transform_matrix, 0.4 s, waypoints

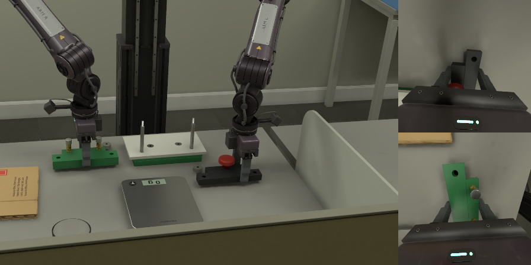R 401 -250 30, 0 0 -100, -100 -1 0, 62. L 536 145 26, 0 1 -100, 100 0 0, 59. Base. Camera 1964 -408 917, -85 26 -46, 26 96 7
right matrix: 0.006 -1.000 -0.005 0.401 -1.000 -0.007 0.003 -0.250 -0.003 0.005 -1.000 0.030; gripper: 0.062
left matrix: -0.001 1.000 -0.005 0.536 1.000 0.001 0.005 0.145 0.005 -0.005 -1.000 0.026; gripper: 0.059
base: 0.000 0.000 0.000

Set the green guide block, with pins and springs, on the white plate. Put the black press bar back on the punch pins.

right matrix: 0.006 -1.000 -0.002 0.401 -1.000 -0.006 0.003 -0.245 -0.003 0.002 -1.000 0.133; gripper: 0.052
left matrix: -0.002 1.000 -0.005 0.536 1.000 0.002 0.002 0.146 0.002 -0.005 -1.000 0.120; gripper: 0.049
